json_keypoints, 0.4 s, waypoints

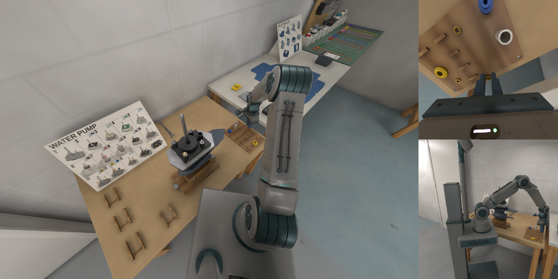R 636 -6 40, 5 -9 -99, 90 43 0, 12. Base. Head 9 55. Camera -5 161 739, 57 9 -82, 15 -99 0
{"arm": {"points": [629.9, 5.6, 159.8, 621.0, -12.6, 40.4, 650.3, 1.4, 40.5]}, "base": [0.0, 0.0, 0.000], "head": [0.153, 0.958]}

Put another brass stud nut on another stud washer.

{"arm": {"points": [570.1, 75.5, 291.6, 562.4, 57.9, 172.2, 589.1, 70.7, 172.3]}}
